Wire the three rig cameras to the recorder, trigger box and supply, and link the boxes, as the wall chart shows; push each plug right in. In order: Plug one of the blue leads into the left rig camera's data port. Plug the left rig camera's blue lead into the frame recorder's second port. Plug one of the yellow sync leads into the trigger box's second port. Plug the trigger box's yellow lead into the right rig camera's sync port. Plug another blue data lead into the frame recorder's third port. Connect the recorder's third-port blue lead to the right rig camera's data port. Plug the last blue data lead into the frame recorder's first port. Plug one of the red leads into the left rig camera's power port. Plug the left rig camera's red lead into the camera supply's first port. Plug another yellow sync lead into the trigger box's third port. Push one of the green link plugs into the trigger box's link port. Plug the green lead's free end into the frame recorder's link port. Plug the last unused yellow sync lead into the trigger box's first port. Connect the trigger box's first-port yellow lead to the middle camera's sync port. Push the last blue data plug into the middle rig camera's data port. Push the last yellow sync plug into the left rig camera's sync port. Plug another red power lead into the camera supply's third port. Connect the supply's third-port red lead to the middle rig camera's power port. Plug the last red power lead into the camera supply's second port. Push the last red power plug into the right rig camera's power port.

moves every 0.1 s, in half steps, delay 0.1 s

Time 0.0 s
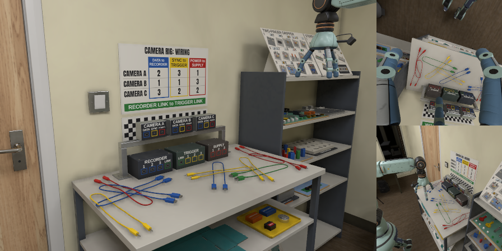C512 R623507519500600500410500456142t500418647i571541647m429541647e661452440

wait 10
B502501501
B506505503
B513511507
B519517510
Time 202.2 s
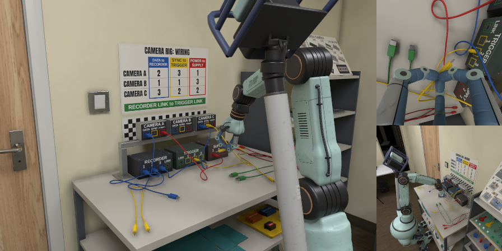C512 R539588544474594521471472592001t500491633i506503630m492506633e584500453

R463532532505556528500
R463532532504556530500
R466532531504554530500
R467530530504548530500
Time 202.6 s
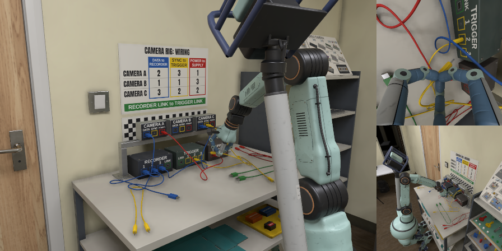C512 R532594550468588535513468594001t500491633i506503630m492506633e583501456

R474532526502536524500
R477530524503522515500
R481528521501510507500
R486524517i497498498m506495495
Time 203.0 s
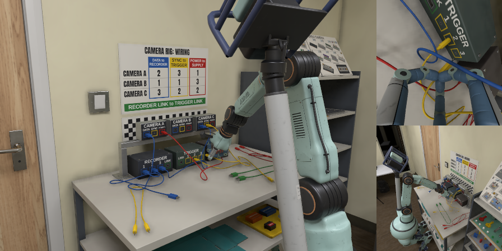C512 R525601557465582546544471585001t500491633i506503630m492506633e581502461

R489520515t500504497i498499499m505495496
R492512509
hold
hold
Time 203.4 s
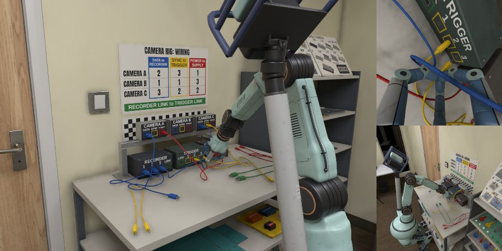C512 R523604560465582546544471585001t500491633i506503631m492506633e578504466

R500500500
hold
R499502502
R496504507502504501500
R492506514503506502500
R493504512503504502500
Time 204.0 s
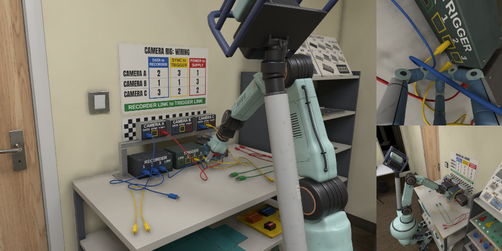C512 R522605560465581547545471584001t500491633i506503631m492506633e577504467

R498502508502502501500
R500502504502502501500
R500504504
R500506504
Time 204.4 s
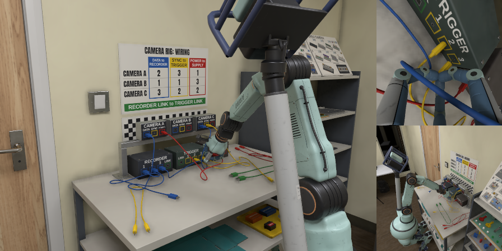C512 R521606562465580549548470583001t500491633i506503631m492506633e577505468

R502506505
R499504506
R497502505
R495498504
